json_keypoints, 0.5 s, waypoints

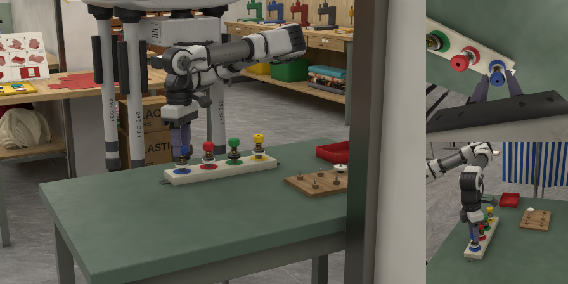R 594 -222 82, 1 0 -100, 58 -81 0, 37. Base. Camera 1895 -846 500, -84 46 -27, 49 87 -3
{"arm": {"points": [593.1, -222.5, 201.6, 577.7, -199.4, 81.5, 610.4, -245.5, 81.7]}, "base": [0.0, 0.0, 0.000]}

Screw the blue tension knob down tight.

{"arm": {"points": [592.0, -222.4, 201.4, 567.7, -210.7, 81.1, 618.8, -235.0, 81.8]}, "base": [-0.1, -0.1, 0.000]}
